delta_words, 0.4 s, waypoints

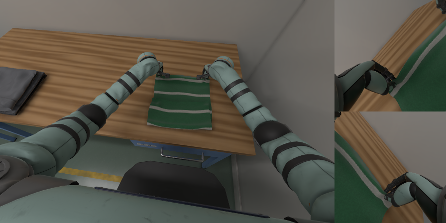R 194 545 509, 0 100 7, 3 -7 100, 0, tips 11 36 102, 19 47 105, 2 47 104. L -47 544 531, 1 100 7, -19 7 -98, 0, tips 12 -37 102, 18 -48 105, 4 -48 105. Base. Head 8 55. Camera 1383, -1 87 49, 100 1 0

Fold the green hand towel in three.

R up 30 near 20 tipaway 7 tipright 1t506524487i497480490m501490495 L left 5 up 30 near 20 tipaway 7 tipright 1t505476487i498522489m500511495 B500500500
